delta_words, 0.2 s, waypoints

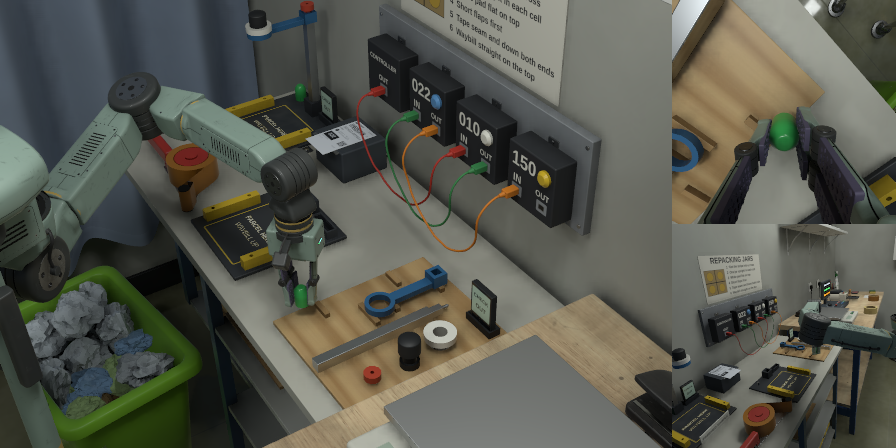R -121 1106 1297, 0 100 0, -95 1 30, 24. Camera 1165, -3 60 80, 100 6 0

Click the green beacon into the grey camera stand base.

R up 20 away 50 ccw 10 close 9
